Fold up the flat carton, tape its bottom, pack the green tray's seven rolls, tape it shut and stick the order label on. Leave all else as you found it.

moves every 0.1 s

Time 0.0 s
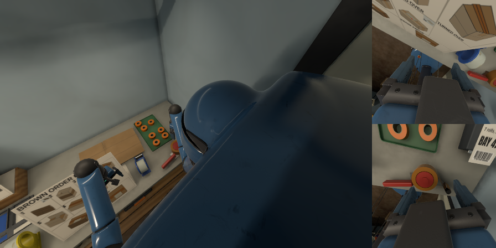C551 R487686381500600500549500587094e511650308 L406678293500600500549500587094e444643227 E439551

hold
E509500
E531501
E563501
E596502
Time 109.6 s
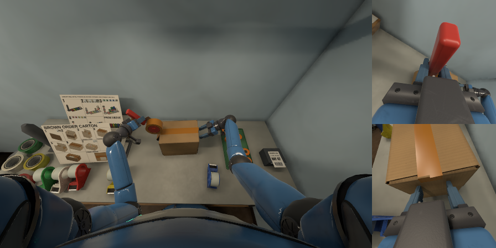C552 R527687374421562499499499600060e563635297 L434646374527541587582443502027e445652254 E500552

L504502499500500498500
L505503499
hold
L503504500
L495503500
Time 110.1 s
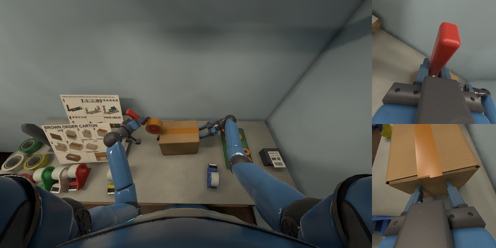C552 R527687375422562499499499600060e564635297 L434646374527541587582443502027e445652254 E500552

L486502500
L479499500500500497500
L476497499
L476497499501500498500
L479497499
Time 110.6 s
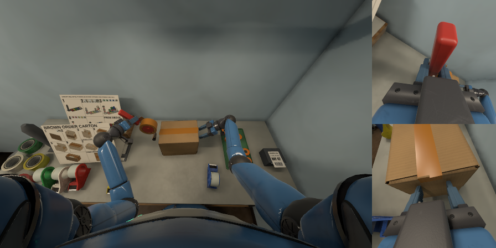C552 R526687374421562499498499600060e563635297 L423646374529540587580440501026e442652257 E500552

L487498498
L496497499500499499500
hold
hold
R508484498500504501534 L495492500494501497500
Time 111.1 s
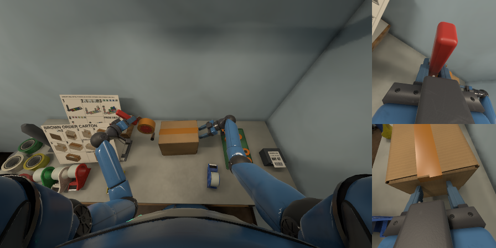C552 R527686374421561500499500600060e563635297 L421646374529541587580440502026e441651258 E500552

R514468496500509503500 L490486500487501495500
R509462497500513504500 L488488500484500494500
R498463498500515504500 L488496500484498494500
R485465499501516505500 L489502500484498495500
R474469500501517505500 L491506500484498495500
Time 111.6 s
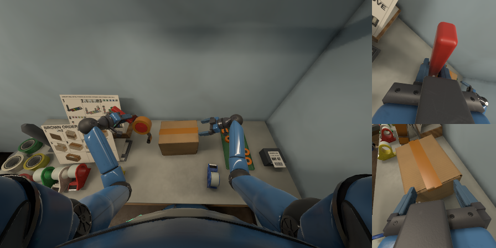C552 R526667374420556522526500597094e563643284 L414643375532562571574437522026e432647272 E500552

R463474501502517504500 L492509500483497495500
R456478500503517504500 L493512499483497495500
R453482499503517504500 L494516499483498495500
R453486498503517504500 L496519500484498494500
R455490498503517505500 L498520500484498494500
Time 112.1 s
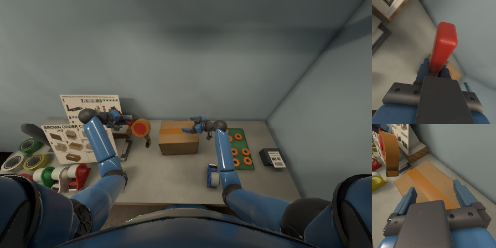C552 R502657374428549549556498583094e555649269 L412653375536579550567441545026e427641282 E500552

R458495498503517505500 L499521499483499495500
R462503498503517505500 L501522498483499495500
R467510498503516505500 L502524498483499495500
R474517497503513504500 L504525497483500495500
R481522497503510503500 L505525496483500495500
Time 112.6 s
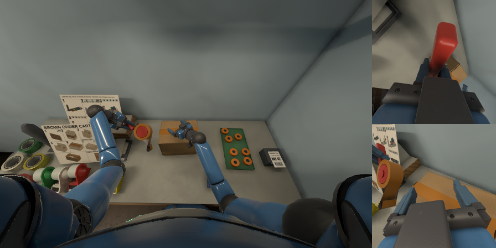C552 R484662373442541570577500564094e550651260 L412667374542588523563453563027e424635291 E500552

R490522498502506502500 L506525495483499494500
R496520499 L506525494483499495500
R499517500 L507524493484500495500
R500516500 L508523492484499495500
R501515499 L508522491484498496500
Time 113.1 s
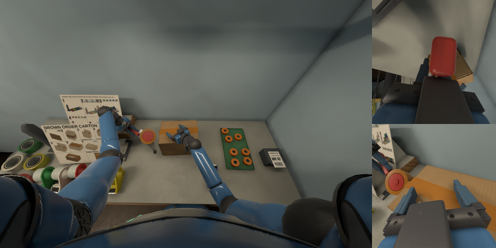C552 R482672372443539573579500561094e550651258 L416682371549587495558471576026e422627300 E500552

R501513499 L507519491485498496500
R501512498 L504510493490499497500
R501512498498500499500
hold
hold
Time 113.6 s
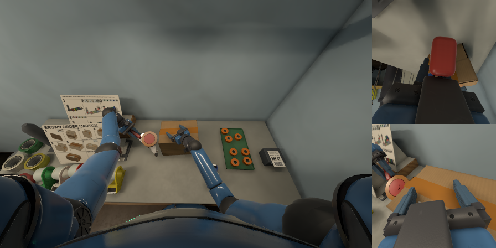C552 R481673373443536574579500561094e550652259 L417686369551585486556479580026e420622306 E500552

hold
hold
L500499502
L500500503
hold
hold
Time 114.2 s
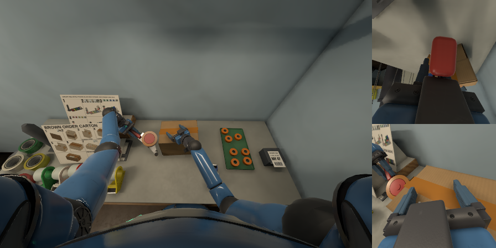C552 R481673373443536574579500561094e550652258 L417686370551585486556479580026e420621307 E500552

hold
L495480510503501501500
L490460519507502503500
L492453525510503504500
L497455527512504505500
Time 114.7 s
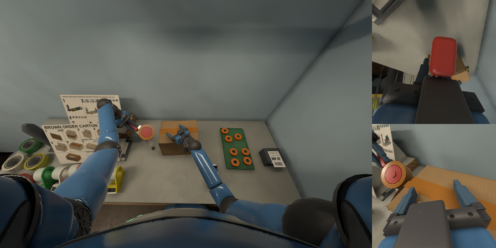C552 R481673373443536574579500561094e550652259 L414670378545589495561473575026e420620308 E500552

L502454530514504506500
L506454530515504506500
L511454527515504505500
L515455525515504505500
L520455522515504504500
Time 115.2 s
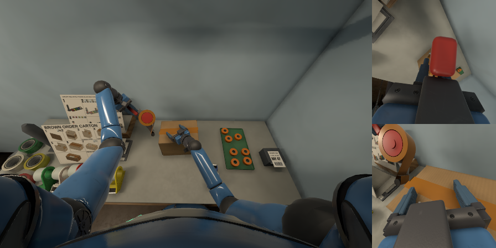C552 R481673373443536574579500561094e550652258 L420645392534592519570462560026e424619310 E500552

L524456518515504502500
L530458513514504501500
L535461508513504500500
L540467503511504499500
L544473500510505499500
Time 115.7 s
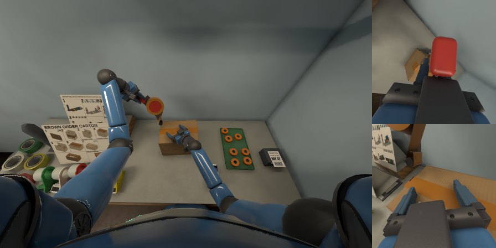C552 R481673373443536574579500561094e550652258 L438624396534586539575451544026e432621311 E500552

L548479497510505500500
L550485496510504501500
L550490496510504504500
L551492496510504506500
L551493496510503508500
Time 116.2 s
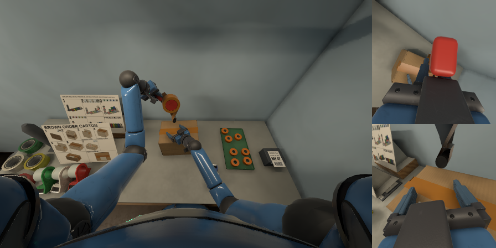C552 R481673373443536574579500561094e550652258 L466617393530580552583451528026e447627307 E500552

L550494496510503509500
L550496496509503508500
L551497496507503508500
L551499497505503509500
L551500496504503508500
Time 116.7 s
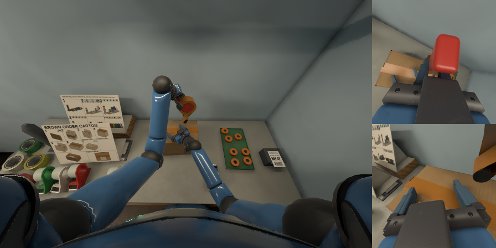C552 R481673373443536574579500561094e550652259 L491616390519577561591463518026e465630303 E500552

L550501495503503508500
L550503494501503508500
L550505494500503509500
L550506492500503510500
L549509490499503510500
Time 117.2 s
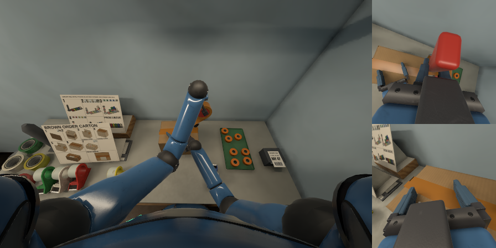C552 R481673373443536574579500561094e550652258 L522619386506578562598483512026e483626299 E500552

L547511489499504511500
L545515488500505512500
L542519487500505513500
L535526487500504513500
L527532488500504512500
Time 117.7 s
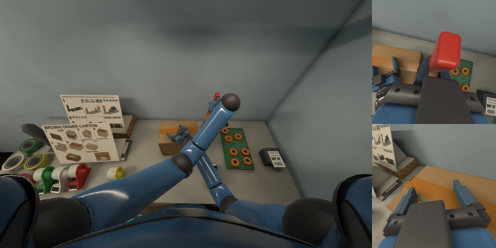C552 R481673373443536574579500561094e549652259 L544630378490578562600509505026e497621293 E500552

L514540490500504509500
L503541493500503506500
L497528497
hold
hold
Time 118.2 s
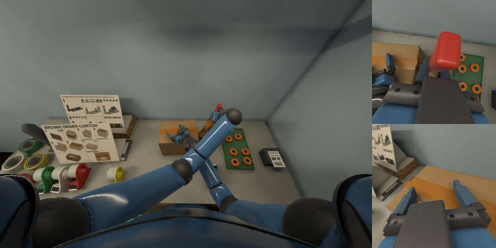C552 R481673373443536574579500561094e550652258 L546644376487577563599516501026e498625288 E500552

hold
L499500502504501502500
L497500503507501504500
L494501502506501504500
L492500502503501502500
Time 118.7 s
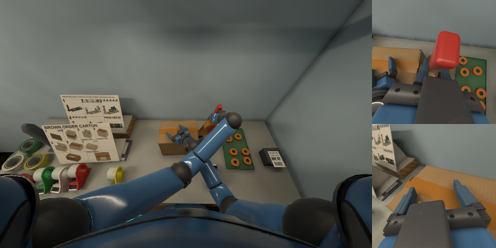C552 R481673373443536574579500561094e549652258 L545644376485571569598520501026e497627286 E500552

L490501502501500502500
L488502501500500503500
L489502501500500503500
L490501501500499503500
L492501502
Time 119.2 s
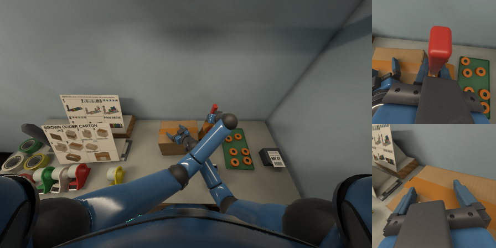C552 R481673373443536574579500561094e549652258 L540645376484570569598521501027e493630285 E500552

hold
hold
hold
L495496501501500504500
L495491501502500504500
L495488502502500504500
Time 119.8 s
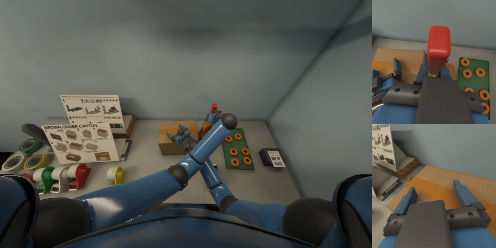C552 R481673373443536574579500561094e549652258 L540643376485569571598520501027e493630284 E500552

L496488502502501505500
L496488502503501505500
L497489502503500504500
L497489502503500504500
L497488502503500504500
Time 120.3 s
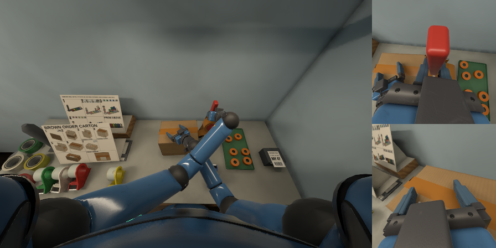C552 R481673373443536574579500561094e549652258 L540637376485565574598522501027e494630284 E500552

L496488502503500503500
L496489502
L497493502501500504500
L497497502501500504500
hold
hold
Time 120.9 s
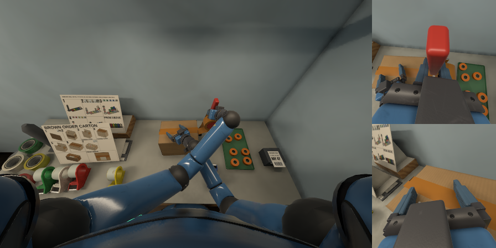C552 R481673373443536574579500561094e549652258 L540633376485563576598522501027e494630284 E500552

L503498503
L508496504500499503500
L506492505500499501500
L500490506500499499500
L492490505500499496500
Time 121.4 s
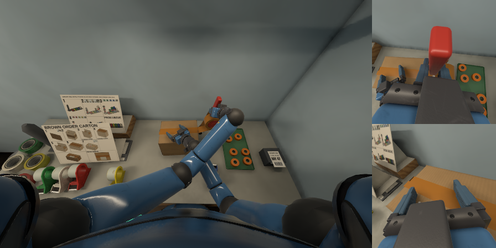C552 R481673373443536574579500561094e549652258 L542630378484563576597523502026e497627286 E500552

L484490505501498494500
L477494504501497494500
L473498503501498494500
L467500502500499494500
L462501501500499495500
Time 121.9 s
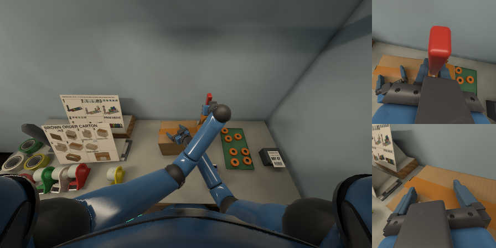C552 R481673373443536574579500561094e549652259 L531626379493564577600506504027e488632286 E500552

L459503500499499496500
L460504500498498498500
L472504501498498501500
hold
hold
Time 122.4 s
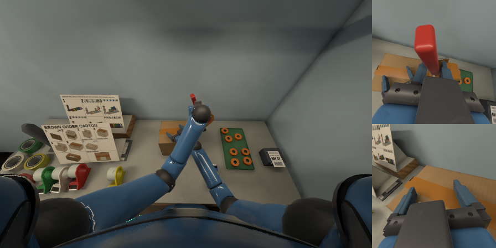C552 R481673373443536574579500561094e550652259 L518625378500563577600494505033e480638284 E500552

hold
L503505502498499508500
L510505502498500509500
L513504502498500508500
L515502502499500507500
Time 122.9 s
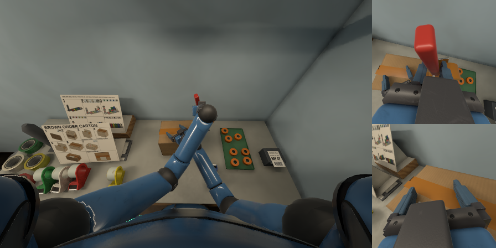C552 R481673373443536574579500561094e549652259 L522626378495564577600501505033e483636285 E500552

L516502502499500506500
L516502502499500506500
L515501502499500506500
L515501502500500506500
L515501502500500505500
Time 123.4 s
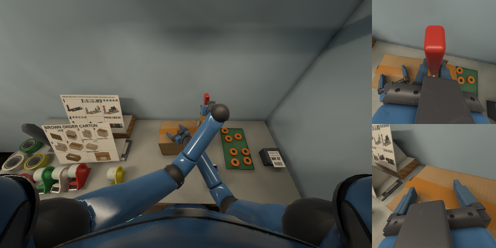C552 R481673373443536574579500561094e549652259 L532626378490564576599509505028e490631286 E500552

L514501502500500505500
L514500502
L513498502500500503500
L514498502499500502500
L513498502500500501500
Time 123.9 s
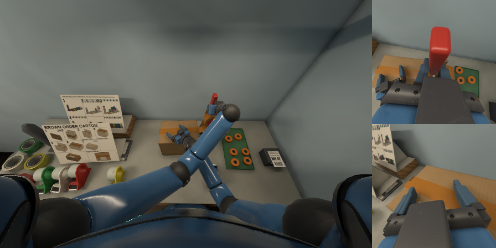C552 R481673373443536574579500561094e550652258 L540626379486564576599515506026e496627287 E500552

L508499501
L503499501500501500500
hold
hold
hold
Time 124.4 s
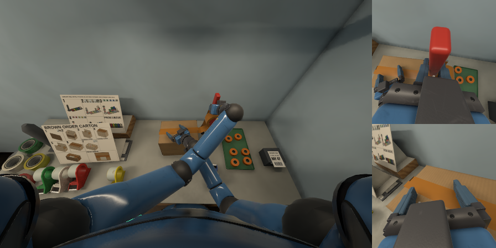C552 R481673373443536574579500561094e550652258 L542626379486564576599516505026e497626287 E500552

hold
hold
L499501501
hold
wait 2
L497495502503502502500
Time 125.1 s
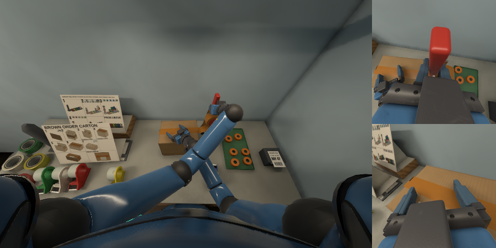C552 R481673373443536574579500561094e550652258 L542626379486564576599516505026e497626287 E500552

L494492502505504505500
L490494502504503503500
L487497501
L486502501501500499500
L487505501501500499500
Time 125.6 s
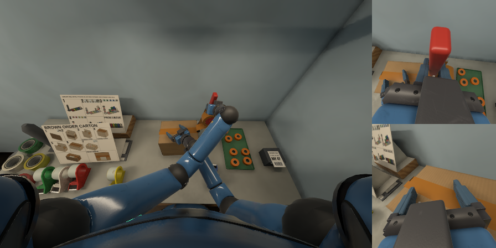C552 R481673373443536574579500561094e550652258 L536624379487559580598519502026e493630285 E500552

L486506501500500498500
L484505501500500497500
L479503500500500496500
L474503500500500495500
L471502501500500494500
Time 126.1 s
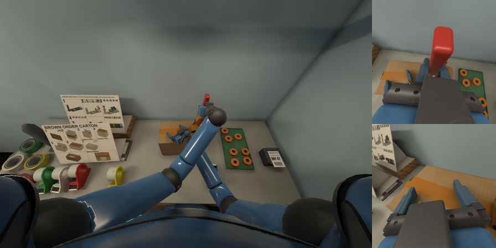C552 R481673373443536574579500561094e549652259 L528626378490559580599514502026e486635283 E500552

L472502501500499494500
L483502502500499496500
L494502502
L499502502499500499500
hold
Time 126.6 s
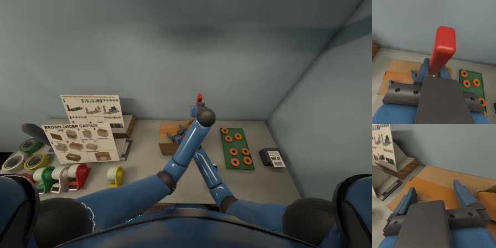C552 R481673373443536574579500561094e550652259 L519625378494559581600508502026e481638282 E500552

hold
R501503494 L493502503500499496500
R501495486 L485502503500498493500
R501491474 L482502501500498492500
R502491463 L481501500500498492500
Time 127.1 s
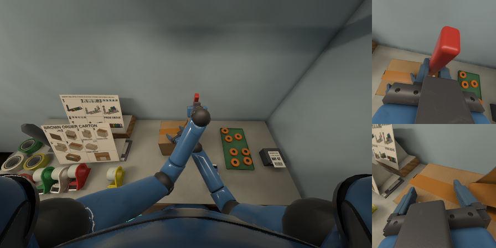C552 R482670366444539573579500561094e552652252 L514625378496558581600501504026e478640280 E500552

R507494460 L475501498500498491500
R512494464500499499466 L468503497500499491500
R521493477500497497500 L460504498500500491500
R529492490499494495500 L454505500499500491500
R534491502498490493500 L450507501499499490500
